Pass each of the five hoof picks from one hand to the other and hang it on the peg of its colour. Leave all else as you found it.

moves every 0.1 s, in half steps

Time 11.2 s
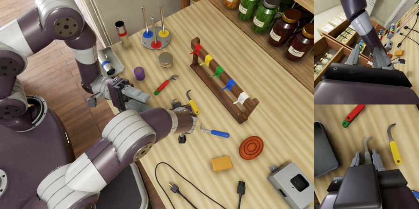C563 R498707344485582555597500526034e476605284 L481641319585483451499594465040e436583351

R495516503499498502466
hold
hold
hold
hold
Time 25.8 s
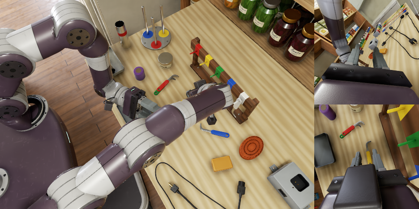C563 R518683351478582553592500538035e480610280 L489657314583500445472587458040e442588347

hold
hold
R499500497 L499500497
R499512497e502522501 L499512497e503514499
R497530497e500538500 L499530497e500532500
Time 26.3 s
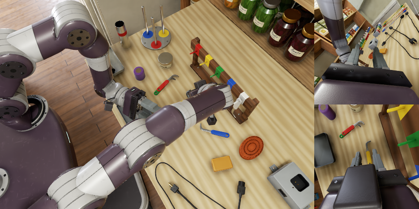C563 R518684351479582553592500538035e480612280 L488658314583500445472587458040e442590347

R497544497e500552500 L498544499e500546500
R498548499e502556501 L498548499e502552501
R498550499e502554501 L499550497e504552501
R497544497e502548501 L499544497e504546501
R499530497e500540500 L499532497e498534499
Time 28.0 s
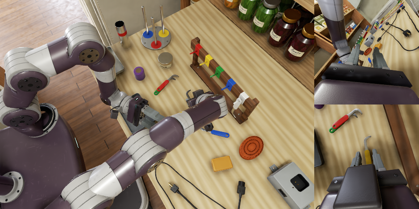C563 R518701352478582553592500539035e480629281 L488673314583500445472587458040e442604347

R491528514500498500500
R492528512
R493524508
R495516503
R497510501
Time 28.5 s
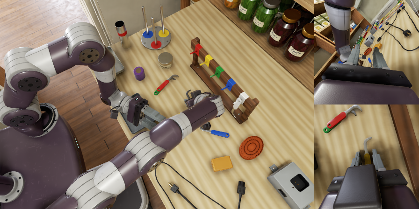C563 R516707355477582552592500540036e479638282 L488673314583500445472587458040e442604347

hold
R498508499500500500464
hold
hold
R496508499
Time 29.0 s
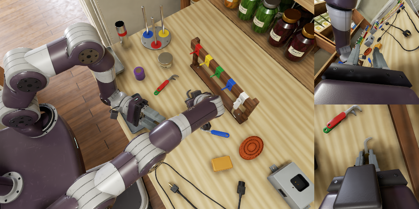C563 R516707355477582553592500539017e479639282 L488673314583500445472587458040e442605347

hold
hold
R497500497 L498500499
R498492493
R503472484 L498500499
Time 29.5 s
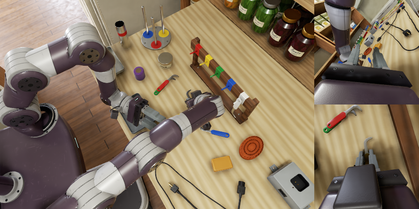C563 R516707355477582552592500540017e479637282 L489674314583500445472587458040e442605347

R506450475499500502500 L497500497
R503442463499506510500
R499444458498514520500 L499498497
R490454453495526534500
R481466454494534546500
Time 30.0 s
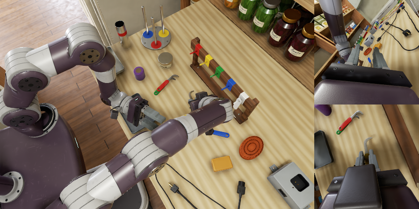C563 R517694346472579554595514529017e481622277 L488674314583500445472587458040e442605347

R475474454493540556500
R472476456491544560500
R472478456493544561500
R474476456493544561500
R476476457493544561500
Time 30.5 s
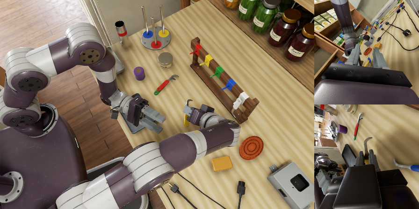C563 R511689334457564564578562490017e484615268 L488674314583500445472587458040e442605347

R476476457491544560500
R477476455491546560500
R478476455493546561500
R480476458493544561500
R480478458493544561500
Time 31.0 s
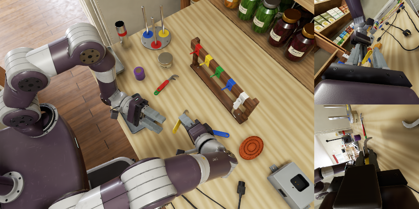C563 R505683323458545579524589462017e485608259 L488674314583500445472587458040e442605347

R481478460495542557500
R484480464494538551500
R488486471496528539500
R491490481498518527500
R494494492498508514500
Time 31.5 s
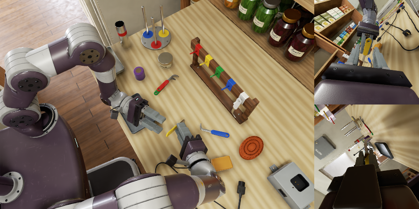C563 R502679315468533589475587458017e485602252 L488674314583500445472587458040e442605347

R497496497499502504500
R498498499
hold
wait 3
R497498501
hold
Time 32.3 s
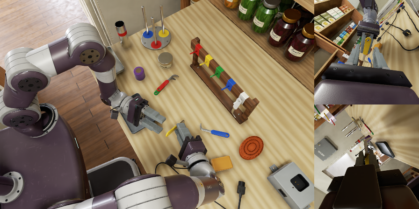C563 R502679315468533589473587458017e484602251 L489674314583500445472587458040e442605347

R497498501
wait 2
L505502497
L513504493
L523506488501500498500
L529506488
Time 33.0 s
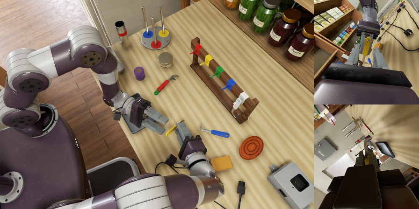C563 R502679315468533589473587458017e484602252 L492675313583500445473587458040e444606345

L528504486
L523502486
L516500490
L508500494500500500500
L501498496
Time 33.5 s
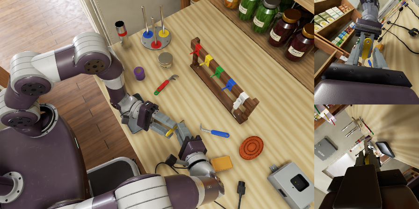C563 R502679315468533589473587458017e484602252 L498676310583499445473587458040e446607341

L499498497501500498460
L498498499
L498498499500500500500
hold
R498496499500500500518
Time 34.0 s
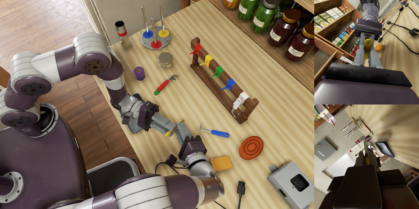C563 R502679315468533589473586458017e484602252 L498676310583499445474587459018e446607341

hold
hold
hold
hold
R501496490 L499498502
R505490478 L500498506497498501500
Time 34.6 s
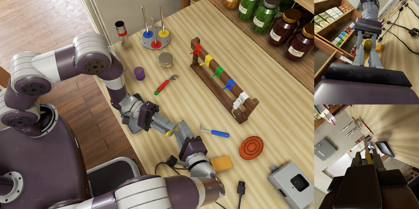C563 R502678313468533589473586458035e484602251 L498676310583499445473587458018e446607341

R508486467 L505496518489488503500
R511486466 L510492535480478504500
R507490473 L517490554470468507500
R502492486 L520490569462458509500
R499496496 L520492578457452510500
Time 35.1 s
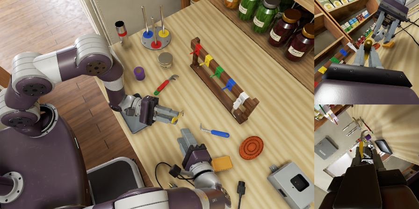C563 R505676307468533589473587458035e485600246 L502674323595494469482571432018e447609341

L521492580457452511500
L520492582455452511500
L518492581455450511500
L516494581456450513500
L517494579456450513500
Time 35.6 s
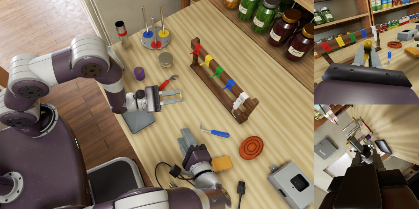C563 R505676307468533589473586458035e485600246 L508673345599502513512537408018e447604336

R498498499 L515496578457450511500
L513498578457450511500
L513498571461456511500
L516500562465462510500
L522504551474472509500
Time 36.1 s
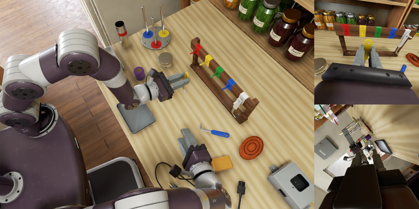C563 R505676307468533589473586458035e485600246 L513674364586521546545508411018e444595332

L527508540484482505500
L525510527
L519508514497498501500
L510502507
hold
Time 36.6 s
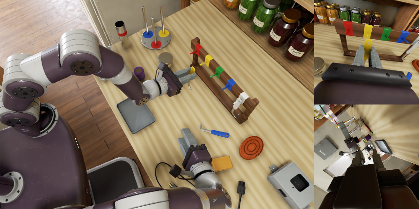C563 R505676307468533589473586458035e485600246 L518676369583525549550504414018e445597333

hold
hold
hold
L505498504
L512498510
L519500514
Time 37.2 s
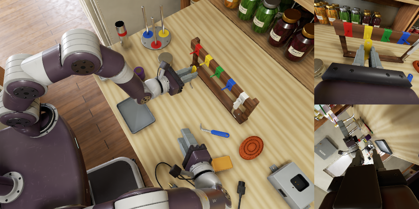C563 R505676307468533589473586458035e485600246 L520676370583525549550504414018e445597334

L520500515
L517500514
L515498511
Re504502501 L514500509e487520500
L514502509
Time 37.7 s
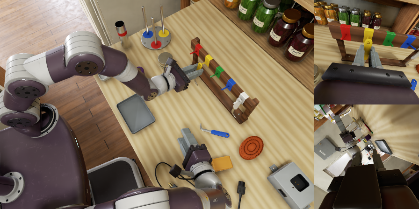C563 R505676307468533589473586458035e485600246 L526677374583524549550504414018e445601336

L515502511
L519502512
L515502511
L510502507
hold
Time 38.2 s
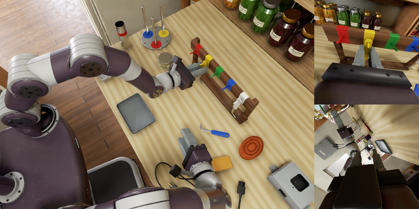C563 R505676307468533589473586458035e485600246 L530678377583525549550504414018e446604337

hold
hold
hold
L500498500500500500528
hold
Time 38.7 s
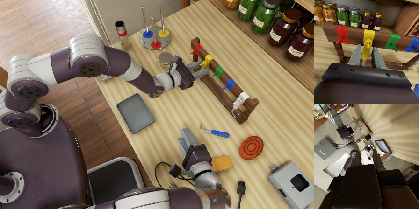C563 R505676307468533589473586458035e485600246 L530678377583525549550504413045e446604337

hold
hold
R496500501501500498500 L494498498
R483504507497498491500 L487496494
R467510517493496483500 L478492489
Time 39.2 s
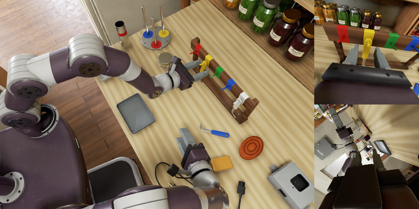C563 R503677308469536588477587456035e484599247 L529677376583525549550504413046e446604337

R444516532487494467500 L461486484503502499500
R430522541484492457500 L447484481507504498500
R450514526487494469500 L462488488
R481504509 L487494496
R495502503497498495500 L496498499502502501494
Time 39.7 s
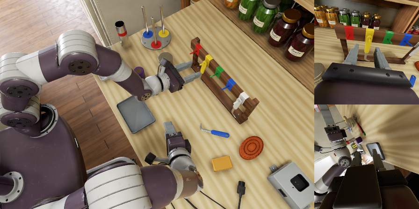C563 R492680315476550583499585448035e476591254 L521675373585522548548506413046e442600335

R476510522495496475500 L465490497513512500500
R447518548491494449500 L424478495526522498500
R438516564491494434500 L394470496537530495500
R447512569497496430500 L387470500544536495500
R464508575503498432500 L389472499546538494500
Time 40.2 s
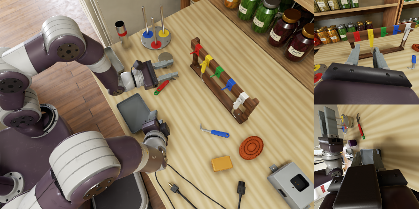C563 R480685329500560580542573446035e463586265 L498669372595509531527532409040e433596344

R478504581508502433500 L390472497546540494500
R491498589512504437500 L388472496548540494500
R499494596510506442500 L385472497548540494500
R510492602499508451500 L384472497546540494500
R518492602485510462500 L384472495546540494500
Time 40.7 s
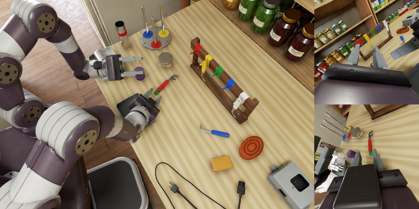C563 R480685355531549581571544445035e450592283 L468662371600499498499568426040e409595364

R523494593469510473500 L389476494546540494500
R521496578457508484500 L399478493542536494500
R513496550463504492500 L430486495528524496500
R504494527477500499500 L466492495513514498500
R505496512485500501500 L487496496507508498500
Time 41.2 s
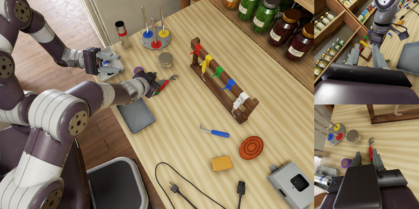C563 R484685370540567563572519434035e443594291 L450659371597499476488584447040e391592370

R505498510485500501500 L491496495504506499500
R505498512485500500500 L489496496504504499500
R505498512486500498500 L488496498504504499500
R505498512486500498500 L488496498504504499500
R507502513484500499500 L490496497504502499500
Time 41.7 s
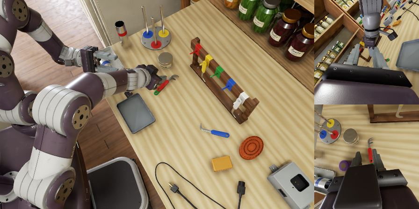C563 R486685374540575553572509432035e443595295 L447659371596500473486586451040e389592370

R508512515481500500500
R509520518479500500500
R507530519483500501500
R509544518489498501500
R512550514496498501500
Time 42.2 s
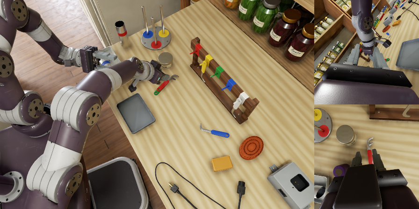C563 R489694379539582541573500431035e444606301 L447658371596500473486587452040e388591370

R510540507
R506524502
R503508499
hold
hold
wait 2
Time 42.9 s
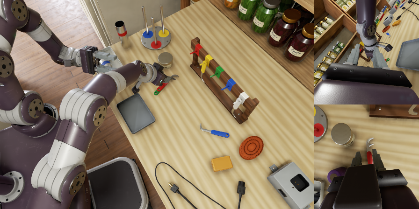C563 R490698380539582542573500431035e446613302 L447658371596500473486587452040e388591370

hold
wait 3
R505508497
R509520499
R511530499
R510534501
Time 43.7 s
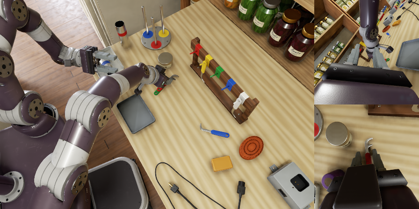C563 R492703381539582542573500431035e447616303 L447658371596500473486587452040e388591370

R506526500
R503516499
R501506498
hold
hold
R499498497500500500465
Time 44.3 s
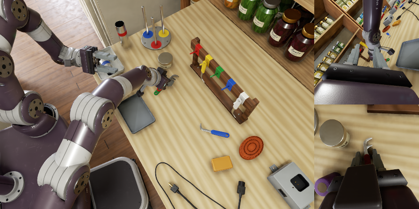C563 R493707381539582542573500431035e448620304 L447658371596500473486587452040e388591370

hold
hold
hold
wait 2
R497490497
R494482494
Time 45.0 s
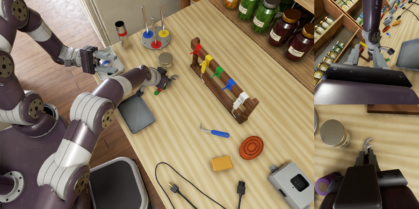C563 R493706381539582542573500431017e448620304 L447658371596500473486587452040e388591370

R488464486
R482452478499502497500
R486444466497508495500
R493448456495516490500
R509458444497524482500
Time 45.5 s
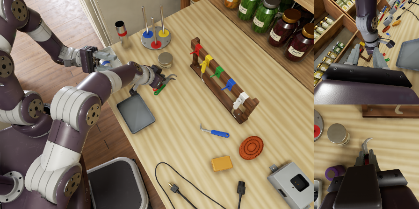C563 R490694373547580537567495426017e444607301 L447658371596500473486587452040e388591370

R524468438504532474500
R534472437519532473500
R538472441533528475500
R533476443547520483500
R528478450557514493500e521478479
